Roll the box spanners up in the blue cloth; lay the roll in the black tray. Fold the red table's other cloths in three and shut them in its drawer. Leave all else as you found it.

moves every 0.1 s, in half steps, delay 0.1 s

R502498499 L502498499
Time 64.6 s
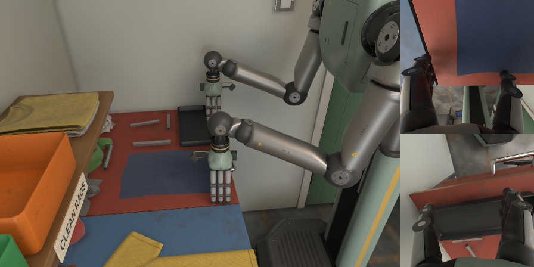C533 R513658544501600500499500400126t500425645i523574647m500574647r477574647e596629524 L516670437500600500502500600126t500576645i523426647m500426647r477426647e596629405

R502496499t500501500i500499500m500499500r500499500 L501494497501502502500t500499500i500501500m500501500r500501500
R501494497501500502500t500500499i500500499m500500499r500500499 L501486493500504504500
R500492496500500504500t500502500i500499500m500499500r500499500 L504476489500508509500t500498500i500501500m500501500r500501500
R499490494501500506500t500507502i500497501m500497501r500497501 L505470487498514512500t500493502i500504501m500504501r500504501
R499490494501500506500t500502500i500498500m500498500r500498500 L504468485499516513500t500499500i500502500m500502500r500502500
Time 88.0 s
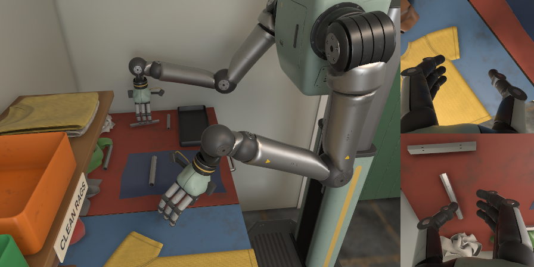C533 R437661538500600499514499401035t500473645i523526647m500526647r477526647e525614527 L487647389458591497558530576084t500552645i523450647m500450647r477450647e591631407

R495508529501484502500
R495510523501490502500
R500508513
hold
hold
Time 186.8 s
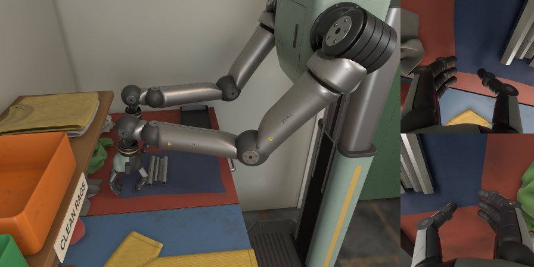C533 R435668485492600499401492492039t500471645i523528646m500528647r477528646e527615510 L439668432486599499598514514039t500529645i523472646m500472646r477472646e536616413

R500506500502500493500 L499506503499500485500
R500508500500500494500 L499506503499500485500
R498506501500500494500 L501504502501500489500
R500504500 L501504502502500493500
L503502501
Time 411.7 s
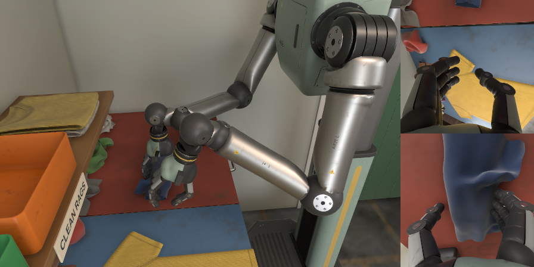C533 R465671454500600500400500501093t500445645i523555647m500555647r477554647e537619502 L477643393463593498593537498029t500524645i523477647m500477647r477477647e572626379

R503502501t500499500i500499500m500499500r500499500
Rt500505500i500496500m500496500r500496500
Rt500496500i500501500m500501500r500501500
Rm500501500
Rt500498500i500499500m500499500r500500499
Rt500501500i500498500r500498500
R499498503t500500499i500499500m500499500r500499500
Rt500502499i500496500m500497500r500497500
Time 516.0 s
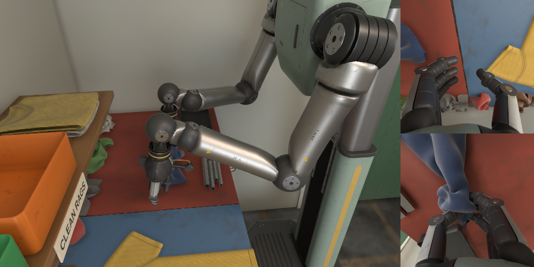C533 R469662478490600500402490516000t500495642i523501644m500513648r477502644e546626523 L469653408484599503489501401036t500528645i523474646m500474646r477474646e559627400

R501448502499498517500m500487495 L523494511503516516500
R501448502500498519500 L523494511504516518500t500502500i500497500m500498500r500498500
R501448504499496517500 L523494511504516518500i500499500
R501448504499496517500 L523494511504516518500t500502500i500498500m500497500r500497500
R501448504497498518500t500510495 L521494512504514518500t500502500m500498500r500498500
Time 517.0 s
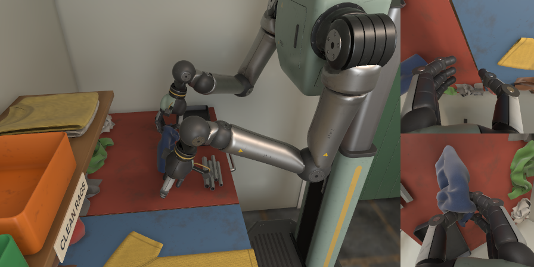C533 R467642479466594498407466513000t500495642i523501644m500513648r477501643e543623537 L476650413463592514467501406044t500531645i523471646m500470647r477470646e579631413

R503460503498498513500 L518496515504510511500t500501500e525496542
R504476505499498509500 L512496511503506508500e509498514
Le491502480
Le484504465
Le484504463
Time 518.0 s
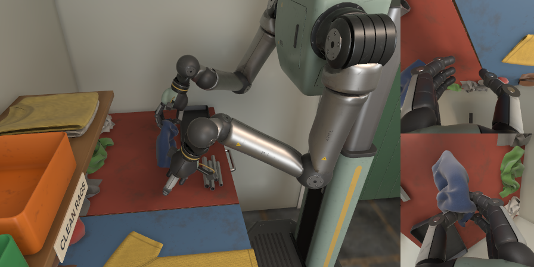C533 R467635479458591497410458512000t500496642i523501644m500513648r477501643e541622542 L479650416457588519461501408046t500533645i523469646m500469647r477469646e578631410

R502450506498498520500 L515498518505510509500i500499500
R504450505500498519500 L509498508502504506500m500499500r500499500
R503468501499498511500
L499500498
R501498497
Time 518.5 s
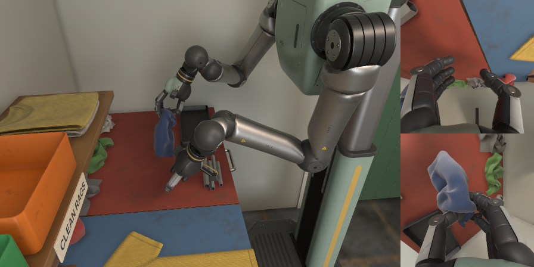C533 R467625480447585496415448511000t500496642i523501644m500513648r477501643e538618548 L480650418454586524457502410049t500534645i523468646m500468646r477468646e581630421

hold
hold
R502498499
hold
hold
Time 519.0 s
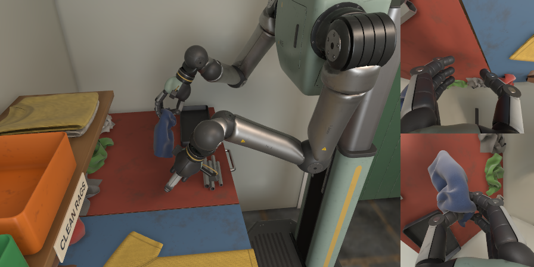C533 R467625480447585496415448511000t500496642i523501644m500513648r477501643e538619548 L480650418454586524457502410049t500534645i523468646m500467646r477467646e581630421

R502496499503498503500
R502492499506494504500
R499490498510490505500
R499488496513486506500
R497488497515482508500
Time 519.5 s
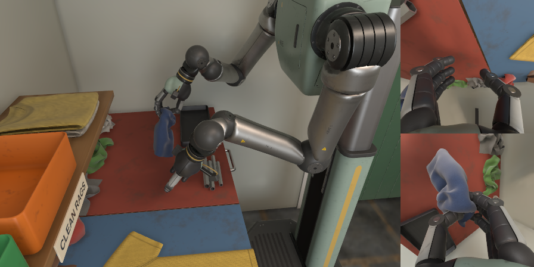C533 R466624480445583498417445504000t500496642i523501644m500513648r477501643e537617549 L480650418454586524457502410049t500534645i523468646m500467646r477467646e581630421

R499486496517480507500e483486512
R499484498518480509500e481484513
R499486498518480509500
R497486497517482507500
R499484496517482507500
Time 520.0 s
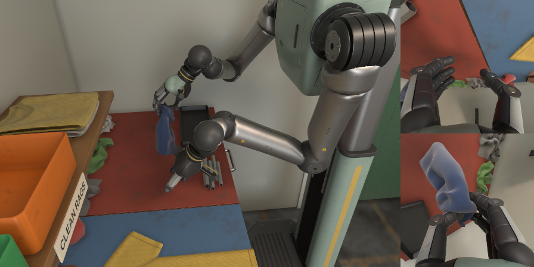C533 R465620479438579500423440477000t500496642i523501644m500513648r477501643e532613553 L480650418454586524457502410049t500534645i523468646m500467646r477467646e581630420

R499486496518480509500
R499486496516480510500
R499486498516480510500
R497486499518482509500
R497486497517482507500
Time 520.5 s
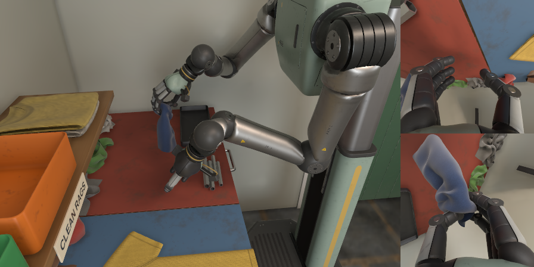C533 R464617479433574501433439457000t500496642i523500644m500513648r477501643e530610556 L480650418454586524457502410049t500534645i523468646m500467646r477467646e581630420

R499486496517480507500
R499484496518480509500
R497484497516482510500
R497486497516482510500
R499488498517480507500
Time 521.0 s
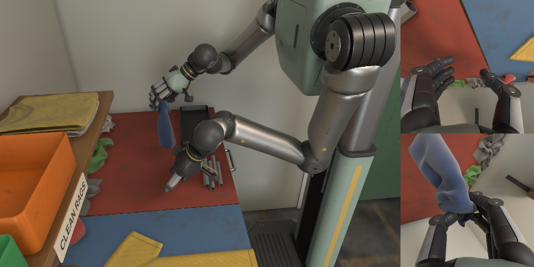C533 R462613478426568500449444435000t500496642i523500644m500513648r477501643e527606559 L480650418454586524457502410049t500534645i523468646m500467646r477467646e581630420

R499486498518480509500
R499486496518482509500
R497484497518480509500
R499486496517480507500
R499486498517482507500
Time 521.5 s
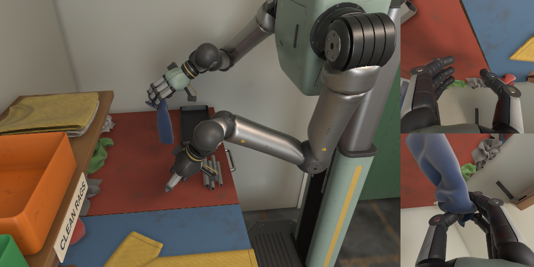C533 R461610477422563497465452419000t500496642i523500644m500513648r477501643e526604561 L480650418454586524457502410049t500534645i523468646m500467646r477467646e581630420

R497484499518482509500
R497486497516480510500
R499486496516480510500
R499486498518480509500
R499486498518482509500
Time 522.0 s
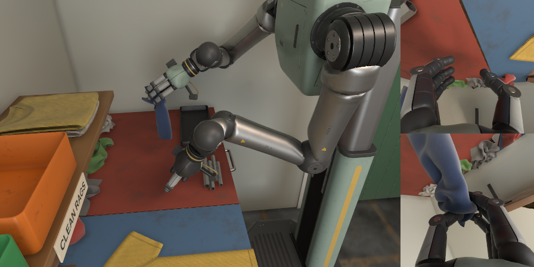C533 R460606477418557492484464408000t500496642i523500644m500513648r477501643e526603564 L480650418454586524457502410049t500534645i523468646m500467646r477467646e581630420

R499486496518482509500
R497488499515482508500
R499490498513486506500
R499492498508490506500
R499492498505494503500
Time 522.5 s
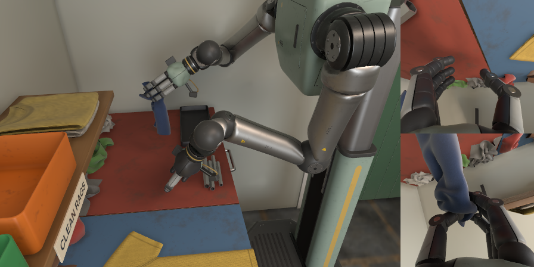C533 R459603476416552487501477403000t500496642i523500644m500513648r477501643e528601567 L480650418454586524457502410049t500534645i523468646m500467646r477467646e581630420

hold
hold
hold
hold
hold
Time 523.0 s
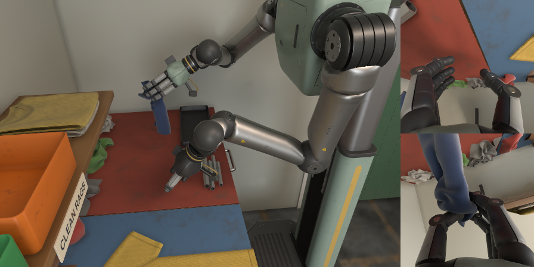C533 R459603476416553486502478402000t500496642i523500644m500513648r477501643e529603567 L480650418454586524457502410049t500534645i523468646m500467646r477467646e581630420

hold
L501498497500498500500
L499496496500496500500
L497494497500494500500e497502492
L496492495500492500500e499502492
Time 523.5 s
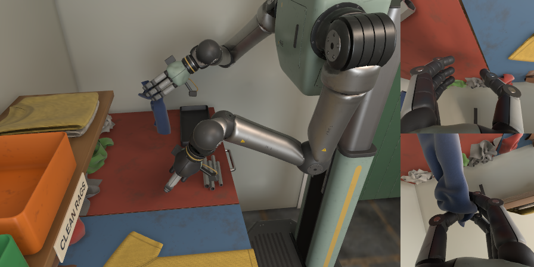C533 R458603476416553486502478402000t500496642i523500644m500513648r477501643e529603567 L479649418454586523459502409049t500534645i523468646m500467646r477467646e581630420

L494492494502488499500e499502490
Re496494501 L491490492502486499500e498500488
R504500499 L489488493502484499500e497500486
L489484491503482501500e499500485
L487484492503480501500e499502484
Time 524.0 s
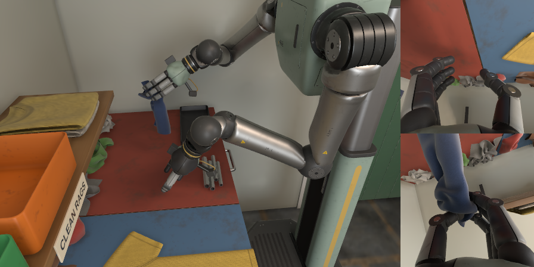C533 R459603476416553486502478402000t500496642i523500644m500513648r477501643e528602567 L477647416452586518471503404049t500534645i523468646m500467646r477467646e581631416

L485482494503480501500e498502482
L486482496505478503500e498502480
L485480499506476504500e498500480
L485478499506474506500e499500479
L486478503509474508500e498500482
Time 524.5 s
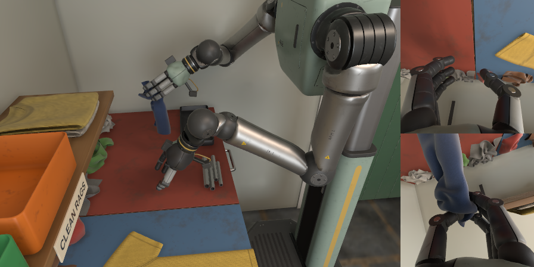C533 R459603476416553486502478402000t500496642i523500644m500513648r477501643e528602567 L472643415447585510491506401049t500534645i523468646m500467646r477467646e581631409

L487480506511476507500e498502480
L486480509511476507500e498500480
L489480510513476508500e499500477
L489480512514478510500e500498475
L490480514513480513500e503498470
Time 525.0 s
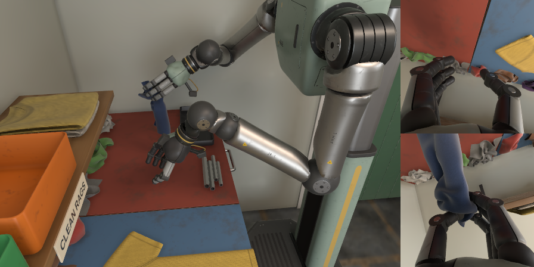C533 R459603476416553486502478402000t500496642i523500644m500513648r477501643e528602567 L468637417440580505514516402049t500534645i523468646m500467646r477467646e580631401

L490480516511486515500e504496461
L493482517508492518500e505494452
L495484523504504524500e511488437
L499492528496520527500e516482427
L507502534490534527500e520478426
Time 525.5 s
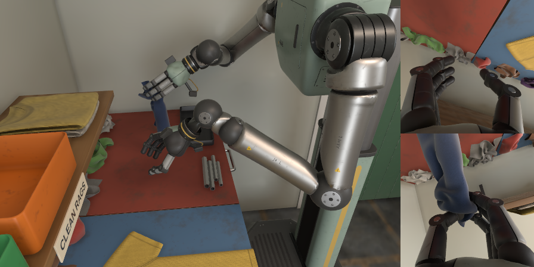C533 R459603476416553486502478402000t500496642i523500644m500513648r477501643e528602567 L464633422427568506515524404049t500534645i523468646m500467646r477467646e581629385

L516512535485544524500e524476431
R502498499 L527520535482546521500e523474436
L532524534483546518500e519470437
L538526532486542515500e515470442
L540524527489538510500e512470448
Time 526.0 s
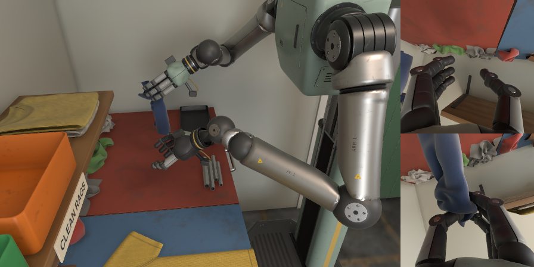C533 R459603476416553486502478402000t500496642i523500644m500513648r477501643e528602567 L470637432421555527473509404049t500534645i523468646m500467646r477467646e586622365

L539522521492534507500e508472455
L535518516494528506500e504474463
L532516513495522504500e503480470
L525512511497516503500e501486478
L517508507499510503500
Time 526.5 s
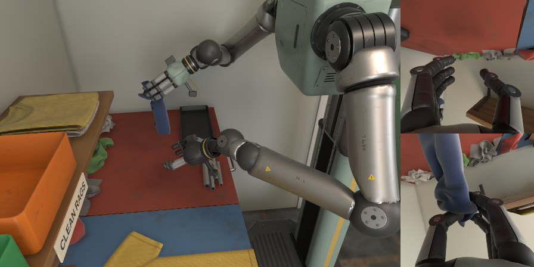C533 R459603476416553486502478402000t500496642i523500644m500513648r477501643e528602567 L479642437428553544449500414049t500534645i523468646m500467646r477467646e589615354

hold
hold
hold
R502502493
R501506485
R499510479500498500500
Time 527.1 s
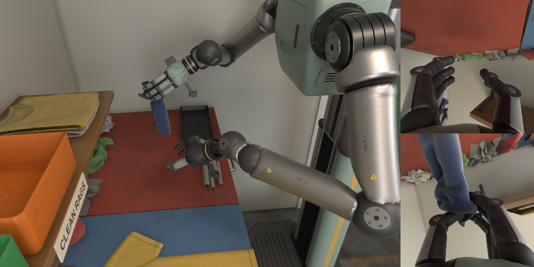C533 R459603475416553486502478402000t500496642i523500644m500513648r477501643e526601567 L481643438428553546446500416049t500534645i523468646m500467646r477467646e589614353

R501512477500496500500
R501512472500494500500
R501514470
R500516468500496500500
R500514468500496500500
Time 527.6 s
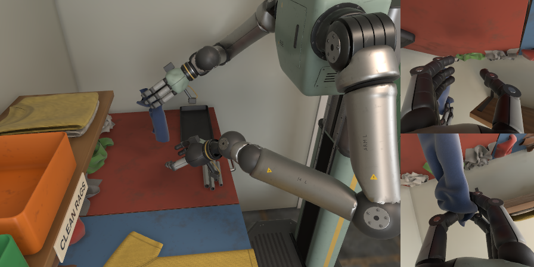C533 R458607469417553484505479402000t500496642i523500644m500513648r477501643e522598564 L480643438428553546446500416049t500534645i523468646m500467646r477467646e589614353

R500516468499496498500
R501516470499494498500
R501514472
R502512474498496501500
R501510478
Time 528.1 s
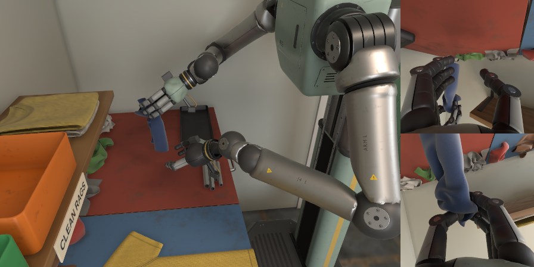C533 R457611459418553481509478403000t500496642i523500644m500513648r477501643e516596559 L480643438428553546446500416049t500534645i523468646m500467646r477467646e589614353

R501508485500498500500
R501504491
L503498501
hold
hold
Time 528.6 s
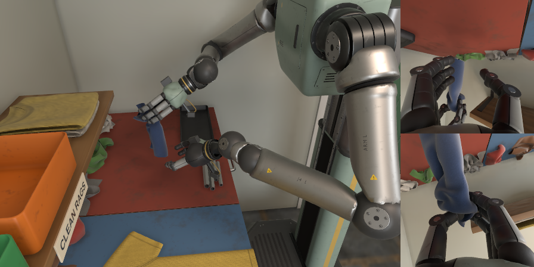C533 R457613456418553479510478403000t500496642i523500644m500513648r477501643e514595557 L480643438428553546446500416049t500534645i523468646m500467646r477467646e589614353

hold
hold
hold
hold
hold
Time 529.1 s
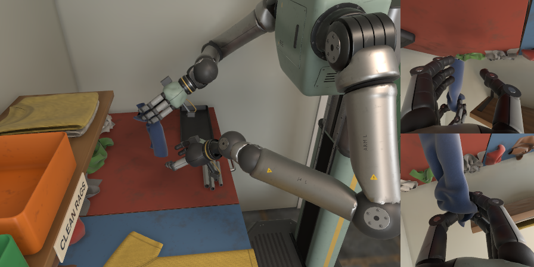C533 R457613456418553479510478403000t500496642i523500644m500513648r477501643e514595558 L480643438428553546446500416049t500534645i523468646m500467646r477467646e589614353

hold
hold
R504490499
R503480497501498502500
R505474496
R505470496499498503500
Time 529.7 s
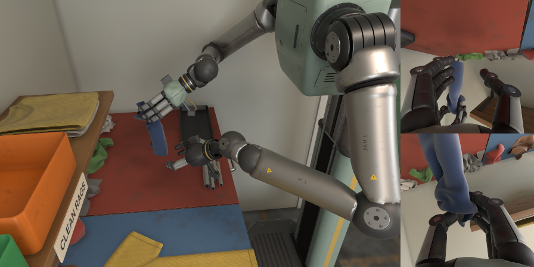C533 R457611456418553479511478403000t500496642i523500644m500513648r477501643e515596557 L480643438428553546446500416049t500534645i523468646m500467646r477467646e589614353

R504468494499496503500
R504464492499496503500
R506462492499498503500
R506462492499498503500
R504466494501498502500
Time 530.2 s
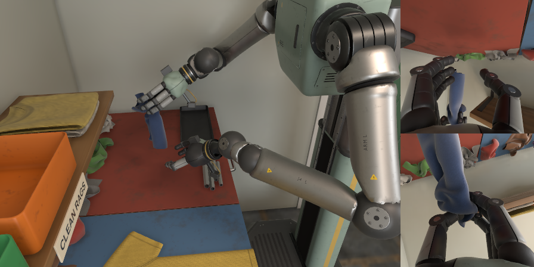C533 R458601454417551476514477404000t500496642i523500644m500513648r477501643e518603551 L481643438428553546446500416049t500534645i523468646m500467646r477467646e589614353

R504468494501496502500
R503472495499498503500
R503478497499500503500
R502486499
hold
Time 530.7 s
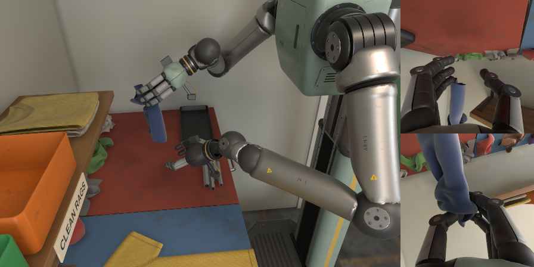C533 R459594452417550474516478404000t500496642i523500644m500513648r477501643e519606547 L481643438428553546446500416049t500534645i523468646m500467646r477467646e589614353

hold
hold
hold
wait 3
R503498501500498500500e510512492
Re518520484
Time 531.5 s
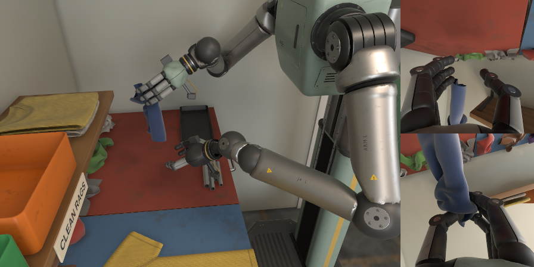C533 R458594452417550474516478404000t500496642i523500644m500513648r477501643e519605547 L480643438428553546446500416049t500534645i523468646m500467646r477467646e589614353

Re518522477
Re515520474
Re513522470
Re512520466
Re513520464
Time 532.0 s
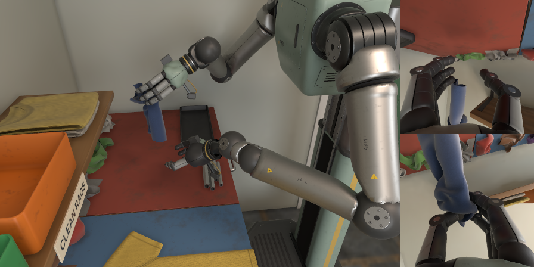C533 R458594452417550474517478404000t500496642i523500644m500513648r477501643e523611542 L481643438428553546446500416049t500534645i523468646m500467646r477467646e589613353

Re516522453
Re514520453
Re510516454
Re511516452
Re513514449
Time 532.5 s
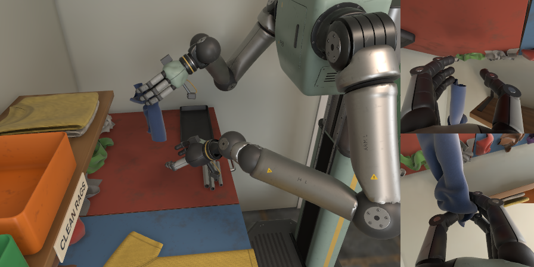C533 R459594452417550473517477404000t500496642i523500644m500513648r477501643e527615532 L481643438428553546446500416049t500534645i523468646m500467646r477467646e589613353

Re511510452
R503500501500496500500
R503500503500492500500
R501500504500484500500
R501500504501478502500
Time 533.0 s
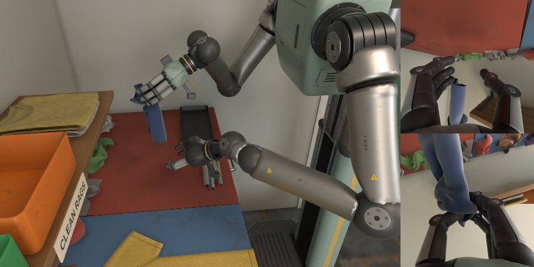C533 R459594452418550471520477405000t500496642i523500644m500513648r477501643e529618524 L480643438428553546446500416049t500534645i523468646m500467646r477467646e589613353

R503500503501474502500e505504522
R501498504500474500500
R503500501498474501500e503500522
R502500499498474501500e483482564
R501500504498474501500e478474573
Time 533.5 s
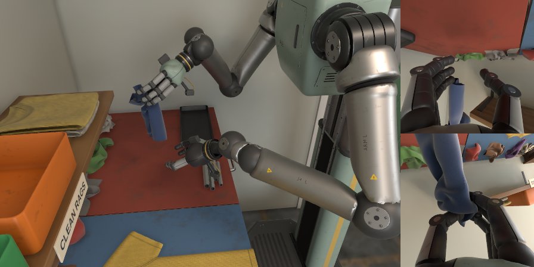C533 R459595451427549453541477412000t500496642i523500644m500513648r477501643e531619529 L481643438428553546446500416049t500534645i523468646m500467646r477467646e589614353

R501498504498472501500e481474570
R501500504500472500500e485476562
R503500501501472502500e490480547
R502500499499472503500e494480544
R501500502498474501500e490476546
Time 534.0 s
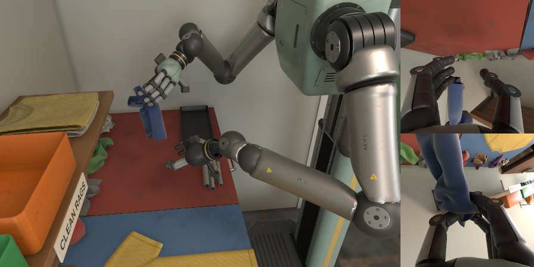C533 R459596451442548434564477427000t500497642i523500644m500513648r477501643e526611548 L480643438428553546446500416049t500534645i523468646m500467646r477467646e589614353

R501500502498474501500
R503502501500472500500
R501500502500472500500
R500500500500474500500
R502500499498476501500e485478518
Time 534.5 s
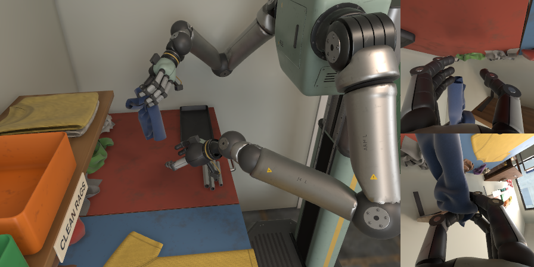C533 R459596451458548423579477443000t500497641i523500644m500513648r477501643e524607553 L480643438428553546446500416049t500534645i523468646m500467646r477467646e589614353

R502500499498478501500e484470527
R501500502500482500500
R501500502501488502500
hold
R502498499500498500500
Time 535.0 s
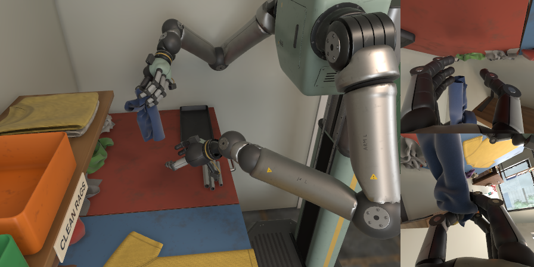C533 R459597451473547416588477459000t500497641i523500644m500513648r477501643e520602557 L480643438428553546446500416049t500534645i523468646m500467646r477467646e589613353

hold
hold
hold
hold
hold
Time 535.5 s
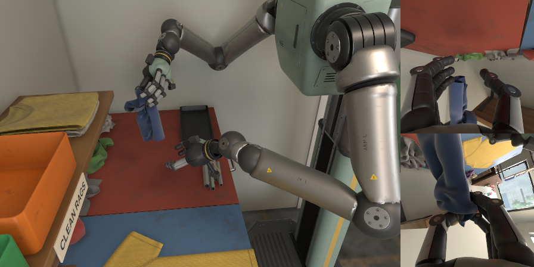C533 R459597451474547416588477459000t500497641i523500644m500513648r477501643e520602557 L480643438428553546446500416049t500534645i523468646m500467646r477467646e589613353

hold
hold
hold
hold
hold
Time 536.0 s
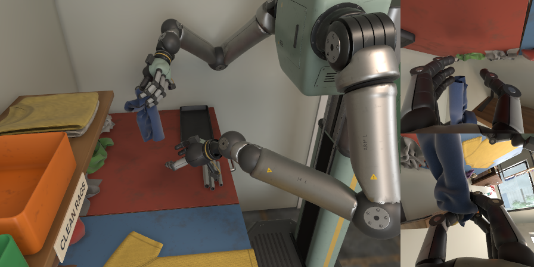C533 R459597451474547416588477459000t500497641i523500644m500513648r477501643e520602557 L480643438428553546446500416049t500534645i523468646m500467646r477467646e589613353

hold
hold
hold
hold
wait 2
L499496498500504500500
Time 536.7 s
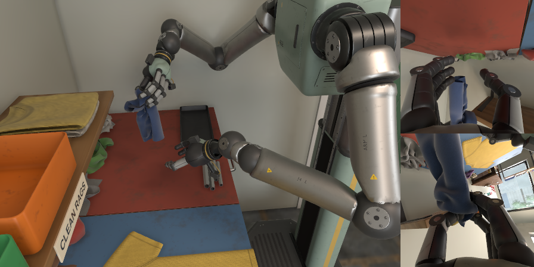C533 R459597451474547416588477459000t500497641i523500644m500513648r477501643e520602557 L480643438428553546446500416049t500534645i523468646m500467646r477467646e589613353

L496494495503510501500
L491494490503516503500
L491494490503520503500
L490492489503522503500t500497500i500501500m500502500r500502500
L488490489503524503500t500499500m500501500r500501500
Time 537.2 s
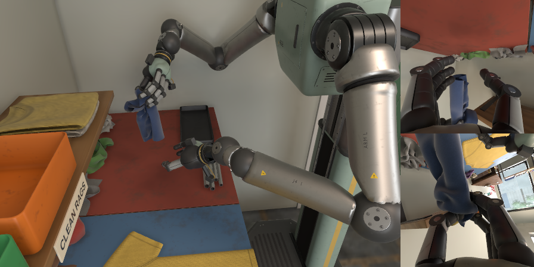C533 R459597451474547416588477459000t500497641i523500644m500513648r477501643e520602557 L478641436435550557434500425049t500534645i523468646m500468646r477468646e584608346

L487492487503526503500t500497500m500502500r500501500
L487492487503526503500t500493499i500504500m500504500r500504500
L486490490505526503500t500499500i500500501m500501500r500501500
L485490492505524503500t500496500i500503500m500502500r500503500
L484490495505524503500t500502501i500501500m500501500r500501500
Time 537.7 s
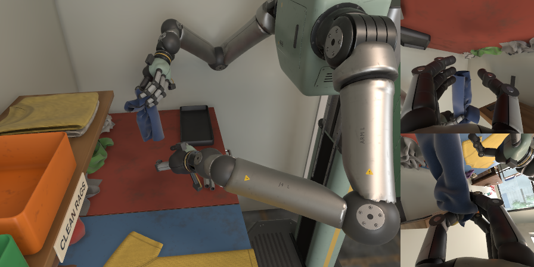C533 R459597451473547416588477459000t500497641i523500644m500513648r477501643e520602557 L474640434447546571420501440042t500530644i523470647m500470647r477470646e577604342

L483490499505526503500t500500501i500502500
L482488502505526503500r500501500
L482488502505524503500t500499500i500501500m500501500
L482490502505524503500t500497499i500501500r500501500
L480490502503524503500t500493498i500503499m500503499r500503499
